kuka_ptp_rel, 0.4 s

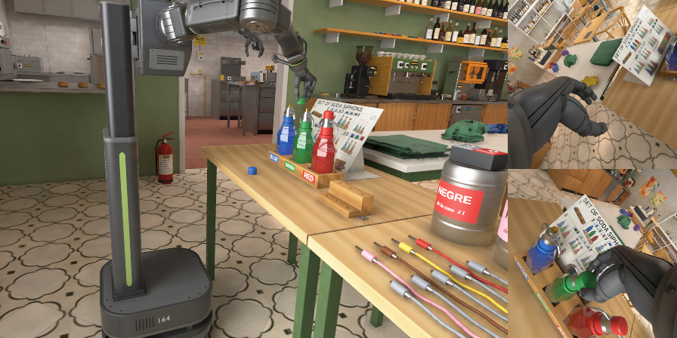R joints 105 67 -115 117 68 -47 40, 511 -242 1039, -1 0 -100, 94 35 -1, 28, tips 13 17 105, 20 58 105, 5 57 105, -9 36 47, -18 35 43. L joints 123 66 -109 99 101 -62 6, 544 299 1204, 0 -1 -100, -90 44 0, 44, tips 13 -11 104, 20 -68 106, 6 -67 105, -9 -34 56, -18 -33 50. Torso joints 793. Base. Camera -159 -1330 1123, 40 88 -28, 92 -40 5

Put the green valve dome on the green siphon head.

R: PTP_REL {A1 -2.18, A2 -2.98, A3 0.55, A4 -4.85, A5 0.65, A6 2.12, A7 -1.17}
R: GRIP(12.5)
R: SET_thumb({thumb_x 0.4, thumb_y 2.6, thumb_z -1.0})
R: SET_index({index_x 0.0, index_y -1.7, index_z -0.9})
R: SET_middle({middle_x 0.0, middle_y -1.2, middle_z -0.8})
L: PTP_REL {A1 0.06, A2 0.08, A3 0.01, A4 0.13, A5 -0.04, A6 -0.03, A7 0.06}
